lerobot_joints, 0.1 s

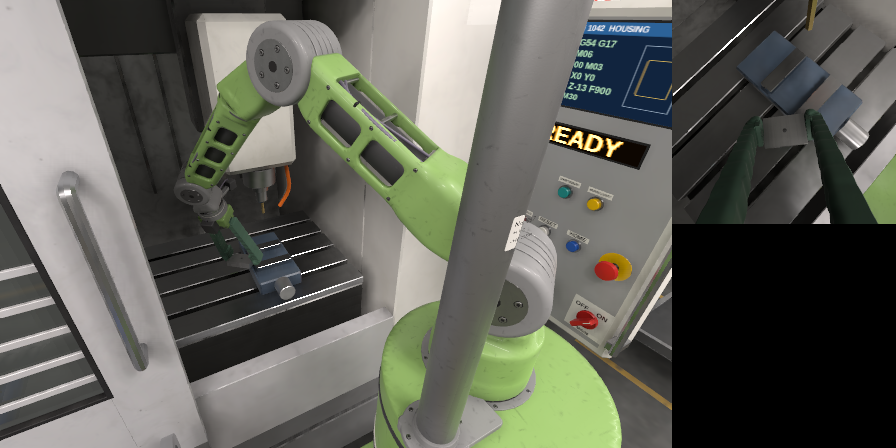R joints -31 48 89 -38 41 100, 708 239 993, 33 -27 -90, -63 -77 0, 69. Torso joints 104. Camera -162 378 1596, 76 -39 -51, -46 -89 0
{"j1.pos": -31.4, "j2.pos": 48.0, "j3.pos": 89.4, "j4.pos": -38.3, "j5.pos": 40.7, "j6.pos": 99.8, "grip.pos": 49, "t1.pos": 103.8}

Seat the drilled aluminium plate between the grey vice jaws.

{"j1.pos": -28.5, "j2.pos": 45.3, "j3.pos": 94.6, "j4.pos": -40.5, "j5.pos": 33.5, "j6.pos": 92.0, "grip.pos": 41, "t1.pos": 103.8}
